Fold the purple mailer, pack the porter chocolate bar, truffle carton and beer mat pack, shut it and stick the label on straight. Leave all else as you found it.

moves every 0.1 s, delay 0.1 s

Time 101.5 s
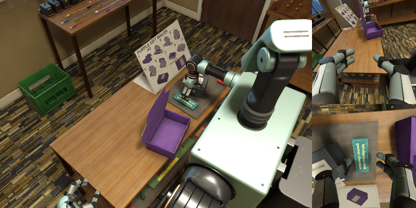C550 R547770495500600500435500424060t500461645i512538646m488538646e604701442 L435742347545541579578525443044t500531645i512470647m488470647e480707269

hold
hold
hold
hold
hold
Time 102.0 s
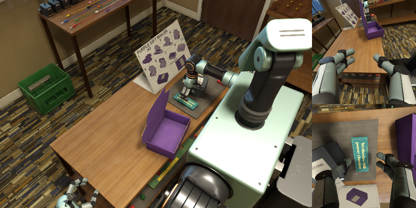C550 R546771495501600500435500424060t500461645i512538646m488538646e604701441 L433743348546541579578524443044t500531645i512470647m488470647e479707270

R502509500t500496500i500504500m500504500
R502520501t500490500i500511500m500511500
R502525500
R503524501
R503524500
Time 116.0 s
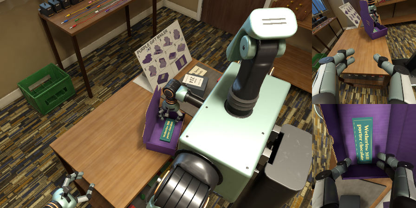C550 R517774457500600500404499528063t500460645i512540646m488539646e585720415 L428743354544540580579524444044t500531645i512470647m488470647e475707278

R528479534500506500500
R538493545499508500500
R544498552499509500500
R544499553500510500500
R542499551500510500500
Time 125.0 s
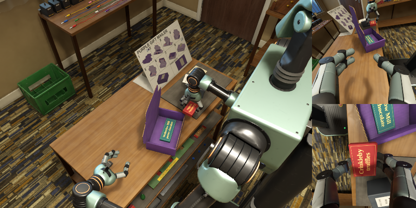C550 R545771470500600500417500556053t500465645i512535646m488535646e611721427 L461743378545540579578524443044t500531645i512470647m488470647e507707301

R502499499
hold
R503499499
R502500499
hold
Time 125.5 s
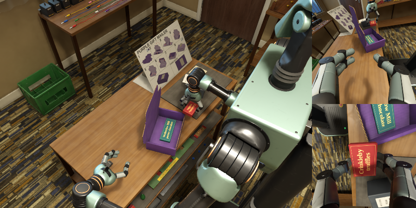C550 R546771470500600500417500555053t500465645i512535646m488535646e612721427 L461743378545540579578524443044t500531645i512470647m488470647e507707301

hold
hold
hold
B500500503
B500501515
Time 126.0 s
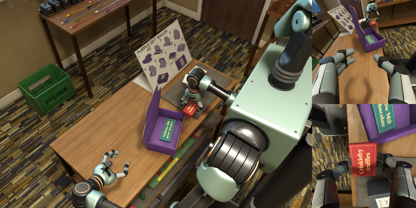C550 R546771470500600500417500555053t500465645i512535646m488535646e612721427 L461743378545540579578524443044t500531645i512470647m488470647e507707301

B501502533
B501503551
B501504562
B500504567
R502498499 B501504565
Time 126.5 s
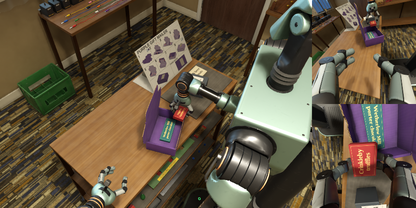C550 R529771461500600500409500542053t500465645i512535646m488535646e603721428 L460743357533541585586524456044t500531645i512470647m488470647e515707289

B501504556
B501503544
B500501525
hold
hold
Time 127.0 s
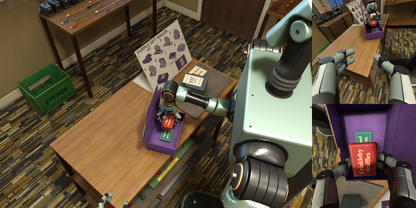C550 R514771448500600500404500527053t500465645i512535646m488535646e590721428 L461743335519540590592524470044t500531645i512470647m488470647e529707276

hold
hold
hold
hold
R500524501
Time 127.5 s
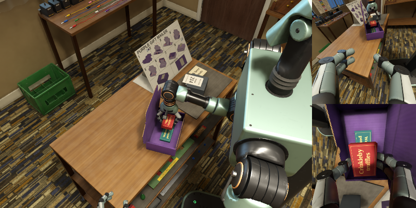C550 R514771449500600500404500528053t500465645i512535646m488535646e590721428 L461743336519540589592524469044t500531645i512470647m488470647e529707276

R500546502
R501546501
R501530501
R501514500
hold
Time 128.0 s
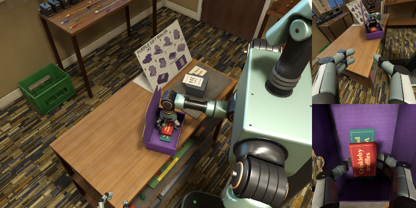C550 R514788449501600500404501528053t500465645i512535646m488535646e590721427 L461743336519541589592524469044t500531645i512470647m488470647e529707276

hold
hold
hold
hold
R500500501
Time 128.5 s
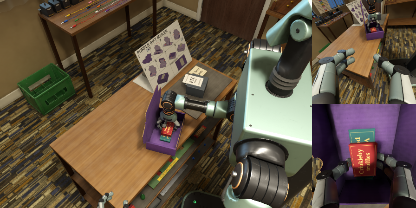C550 R514788449500600500404500528053t500465645i512535646m488535646e590721427 L461743336519541589592524469044t500531645i512470647m488470647e529707276

R499500501
R499499501
hold
hold
Rt500513498
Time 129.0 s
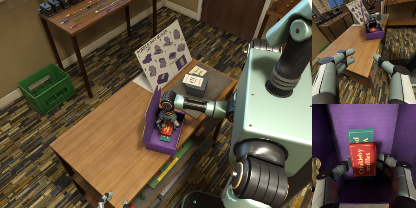C550 R513789450500600500404500528053t500465645i512535646m488535646e589721428 L461743336519540589592524469044t500531645i512470647m488470647e529707276

R501498500t500506499i500495499m500495499
R501495500t500499500i500501500m500501500
R501485500t500499500i500502500m500502500
R501473500t500498500i500503500m500503500
R501458501t500497500i500504500m500504500
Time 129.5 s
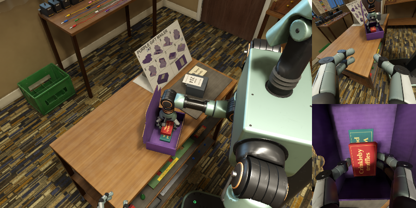C550 R513785450500600500404500528057t500463645i512536646m488537646e590721428 L461743336519540589592524469044t500531645i512470647m488470647e529707276

R503452504500499500500t500491500i500508500m500508500
R509461518500493500500t500490500i500509500m500509500
R517477536500487500500t500493500
R524490551500483499500
R527496558500481500500
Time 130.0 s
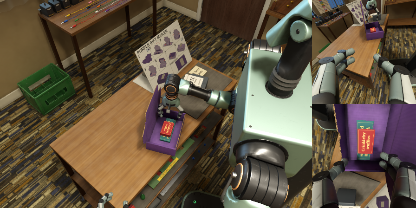C550 R518767459500600500401500515076t500453645i512546646m488546646e594720437 L461743335519540589592524469044t500531645i512470647m488470647e529707276

R528499560500479500500
R529498560500478500500
R529498559500479500500
R528498558500479500500
R528499559500479500500
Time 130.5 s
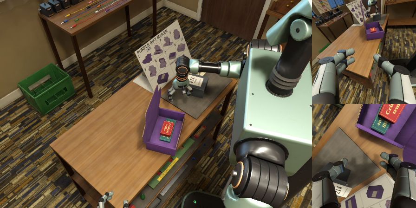C550 R532767490500600500402500478077t500452645i512546646m488547646e609703472 L462743336519540589592524469044t500531645i512470647m488470647e529707276

R528499559500479500500
R528498559500479500500
R528498559500479500500
R528498559500479500500
R528498557500479500500
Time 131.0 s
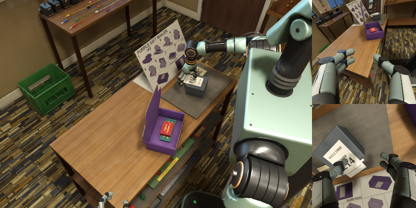C550 R546766520500600500417500444077t500452645i512546646m488547646e615680490 L462743336519541589592524469044t500531645i512470647m488470647e529707276

R528498558500478500500
R526498554501480500500
R517499534501487500500
R508500512
hold
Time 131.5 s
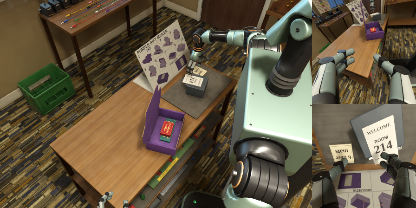C550 R558766545500600499437499422077t500452645i512546646m488547646e611676494 L462743336519541589592524469044t500531645i512470647m488470647e529707276

hold
R500498498
hold
B499496500
B498483501
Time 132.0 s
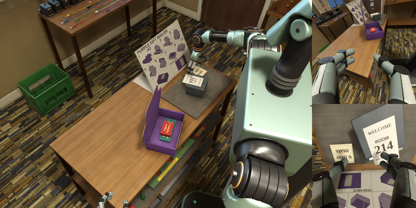C550 R558766544500600500438500422077t500452645i512546646m488547646e611676494 L462743336519541589592524469044t500531645i512470647m488470647e529707276

B496467501
B494455502
B493452501
B494457501
B496473501
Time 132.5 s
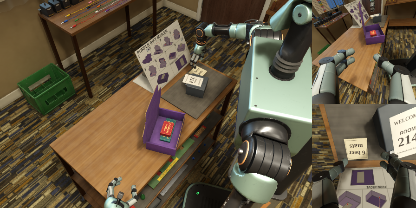C550 R565767562500600500438500422077t500452645i512546646m488547646e617677509 L470743354519541589592524470044t500531645i512470647m488470647e536707291

hold
hold
hold
hold
hold
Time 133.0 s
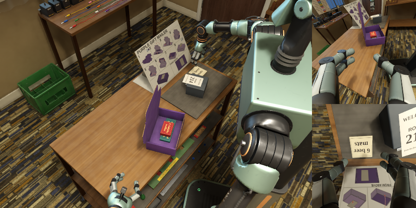C550 R565765564500600501438501421077t500452645i512546646m488547646e620676515 L470743355519540590592524470044t500531645i512470647m488470647e538707297

hold
hold
hold
hold
hold
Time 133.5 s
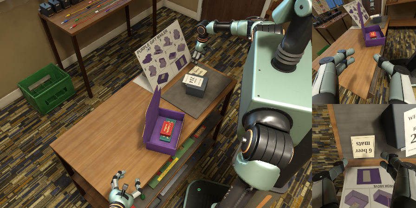C550 R566766566500600500438500422077t500452645i512546646m488547646e620676515 L472743357519541589592524470044t500531645i512470647m488470647e539707297

R503519499t500498500i500502500m500502500
R505541501t500490500i500510500m500510500
R505551499t500485500i500516500m500516500
R503545499t500486500
R502536497
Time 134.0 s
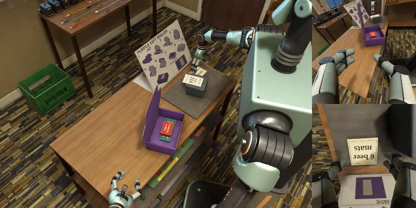C550 R568782566500600499438500422100t500441646i512558647m488558647e613687510 L471743357519541589592524470044t500531645i512470647m488470647e539707297

R501526497i500503500
R501513498t500499500m500501500
hold
R501499500
hold
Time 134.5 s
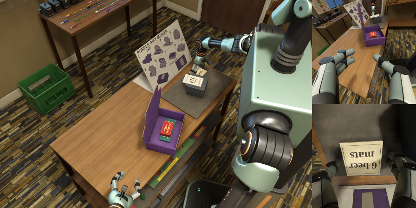C550 R568791565500600500438500421110t500436645i512563646m488563646e605694506 L471743357519541589592524470044t500531645i512470647m488470647e539707297

hold
Rt500505500i500495500m500495500
Rt500513500i500487500m500487500
Rm500487500
Rt500508500i500487500m500487500
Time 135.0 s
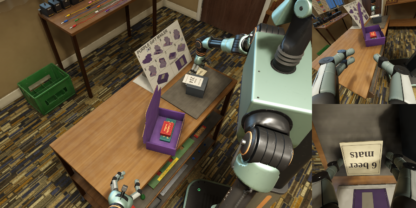C550 R568791565500600500438500421095t500444646i512556646m488556646e604694506 L471743357519541589592524470044t500531645i512470647m488470647e539707297

Rt500505500i500494500m500494500
Rt500494500i500499500m500499500
Rt500499501i500496501m500496501
Rt500506501i500492501m500492501
R502498500t500515500i500485500m500485500
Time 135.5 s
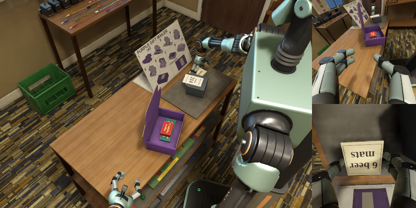C550 R568791565500600500438500421089t500444646i512551646m488550646e605694506 L471743357519541589592524470044t500531645i512470647m488470647e539707297

R502492500
R501481500t500514500i500486499m500486499
R501464500i500488499
R501453499
R498448493500499500500i500489500m500489500
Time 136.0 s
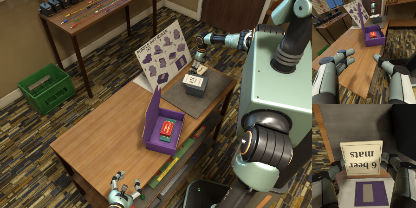C550 R568781566500600501438501422084t500445646i512546646m488546646e611690508 L471743357519541589592524470044t500531645i512470647m488470647e539707297

R493456484500498501500
R485472466499496500500
R477488449499495500500
R473497440499494500500
R473498440499494501500
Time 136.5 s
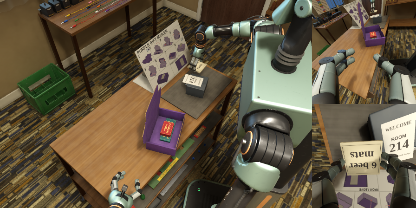C550 R561767550500600501443501418084t500445646i512547647m488546647e623675515 L471743357519541589592524470044t500531645i512470647m488470647e539707297

R473498439499493500500
R474498441500493500500
R474498442500494500500
R474499441500494500500
R472499440499493500500
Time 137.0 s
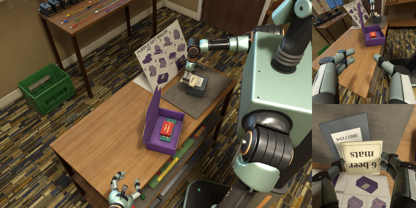C550 R546766520500600501453501412084t500445646i512547647m488546647e623689506 L471743357519541589592524470044t500531645i512470647m488470647e539707297

R472499440499493500500
R473498441500494500500
R474498441500494500500
R474498441500493500500
R473499441500493500500
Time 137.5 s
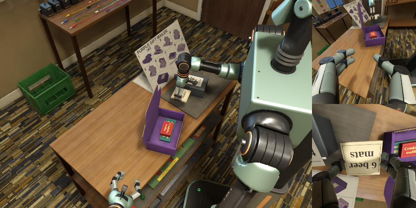C550 R532766489500600500464500407084t500445646i512547647m488546647e611713478 L471743357519541589592524470044t500531645i512470647m488470647e539707297

R474499442500494500500
R475499445500494500500
R485499465
R496499487
hold
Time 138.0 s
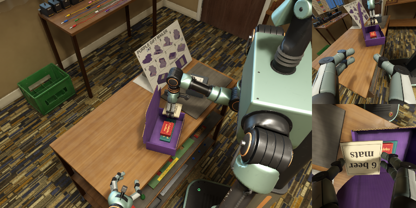C550 R520766465501600501472501404084t500445646i512547647m488547647e595721443 L471743356519540590592524470044t500531645i512470647m488470647e539707297

hold
hold
hold
B499504500
L501499500 B496516500
